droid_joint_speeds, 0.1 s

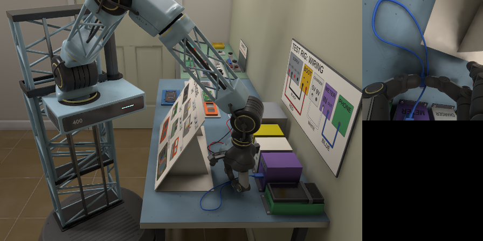R joints -1 45 27 100 -16 46 -127, 655 266 20, -15 8 -99, -93 32 17, 6, tips 0 -15 158, 30 100 174, 0 14 160, -30 100 174. Torso joints 492. Base. Camera 1170 -339 683, -70 53 -49, 60 80 1

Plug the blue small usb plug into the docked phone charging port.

[-0.01, -0.05, 0.02, 0.05, 0.01, 0.00, 0.03, 1.00, 0.000, 0.000, 0.000, 0.000, 0.000, 0.000, 0.000, 0.000, 0.000, 0.000, 0.000, 0.000, 0.000, 0.000, 0.000, 0.00]
